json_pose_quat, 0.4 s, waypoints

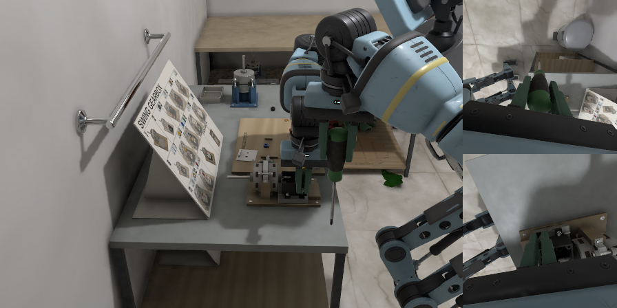R 458 104 59, 0 0 -100, 100 -6 0, 8. L 437 347 301, -1 1 -100, 96 -26 -1, 33. Base. Camera 596 1053 721, 3 -86 -51, -100 -2 -3
{"right": {"position": [0.458, 0.104, 0.059], "rotation": [0.001, 0.727, 0.686, 0.001], "gripper": 0.008}, "left": {"position": [0.437, 0.347, 0.301], "rotation": [0.006, -0.795, -0.607, 0.003], "gripper": 0.033}, "base": [0.000, 0.000, 0.000]}

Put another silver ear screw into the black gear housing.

{"right": {"position": [0.458, 0.101, 0.052], "gripper": 0.000}, "left": {"gripper": 0.000}}
